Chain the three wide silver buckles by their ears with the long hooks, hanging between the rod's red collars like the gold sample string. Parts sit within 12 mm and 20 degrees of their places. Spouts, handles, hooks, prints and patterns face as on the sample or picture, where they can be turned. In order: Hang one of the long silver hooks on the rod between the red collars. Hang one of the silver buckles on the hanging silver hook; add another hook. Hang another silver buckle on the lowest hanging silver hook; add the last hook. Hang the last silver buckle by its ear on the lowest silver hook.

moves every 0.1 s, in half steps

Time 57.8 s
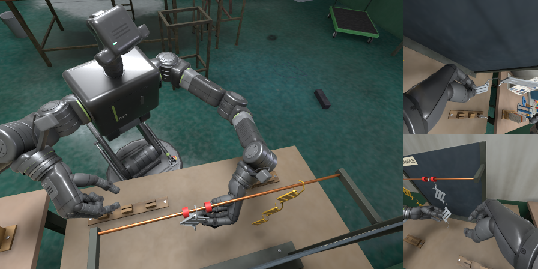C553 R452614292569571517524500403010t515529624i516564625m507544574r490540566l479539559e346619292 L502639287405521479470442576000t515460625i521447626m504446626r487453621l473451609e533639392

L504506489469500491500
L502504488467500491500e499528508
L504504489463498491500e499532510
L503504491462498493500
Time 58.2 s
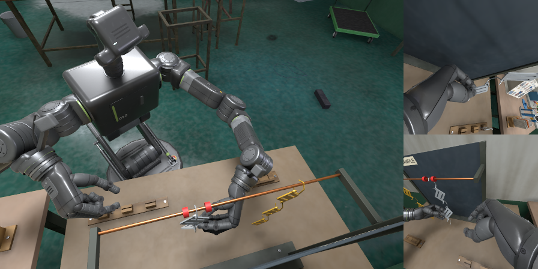C553 R452614292569571517524500403010t515529624i516564625m507544574r490540566l479539559e346619292 L503640284406522474468461586000t515460625i521447626m504446626r487453621l473451609e533644394

L505504491460500492500
L503504491463500491500
L501504490465500492500
L500502494470500494500
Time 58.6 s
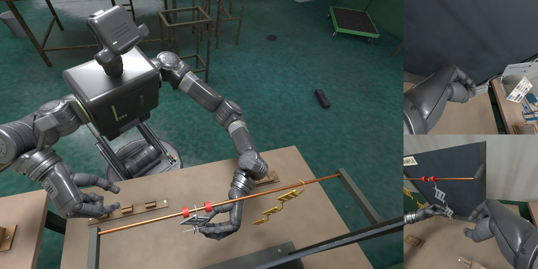C553 R452614292569571517524500403010t515529624i516564625m507544574r490540566l479539559e345619292 L504641282407520469466485593000t515460625i521447626m504446626r487453621l473451609e531652395

L499500496477500494500
L501498498486500497500
hold
hold
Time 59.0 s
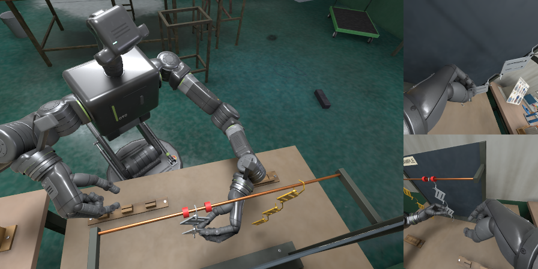C553 R452614292569571517524500403010t515529624i516564625m507544574r490540566l479539559e345619292 L504642281407519467466496594000t515460625i521447626m504446626r487453621l473451609e529656394

hold
hold
hold
Lt500496499i500504499m500502500
